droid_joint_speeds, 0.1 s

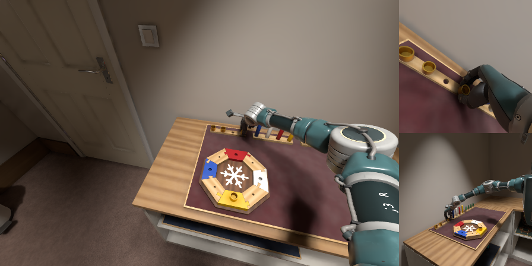R joints 85 30 -108 60 63 -44 58, 741 -198 41, 0 -1 -100, 99 -17 0, 20, tips 15 28 124, 24 63 125, 6 64 126, -9 40 62, -21 40 56. Torso joints 643. Base. Camera 137 1 608, 72 4 -70, 5 -100 0

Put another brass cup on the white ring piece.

[0.06, 0.05, 0.02, 0.09, 0.00, -0.07, 0.00, 0.94, 0.000, 0.000, 0.000, 0.000, 0.000, 0.000, 0.000, 0.000, 0.000, 0.000, -0.001, -0.013, 0.000, 0.000, 0.000, 0.001, 0.000, 0.000, 0.00]
